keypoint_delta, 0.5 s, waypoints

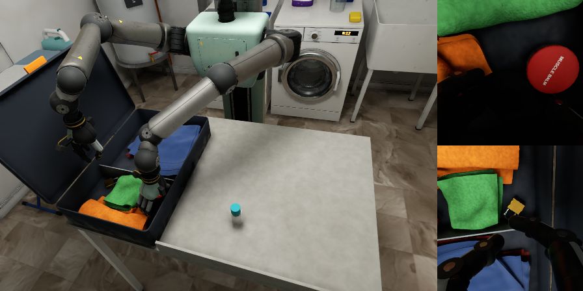R -511 653 661, -6 100 2, -93 -7 35, 52, tips 0 -16 145, 23 8 146, 0 54 146, -23 49 146. L -310 826 553, -11 99 -5, 62 11 78, 65, tips 0 43 145, 23 -38 147, 0 -40 146, -23 -37 147. Base. Camera 853, -7 70 71, 99 10 0

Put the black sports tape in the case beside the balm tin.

R500500500504501498495500501t500501500i500500500m500500500r500500500 L500494499503501504498500497t500501500i500500500m500501500r500498500 B500500500
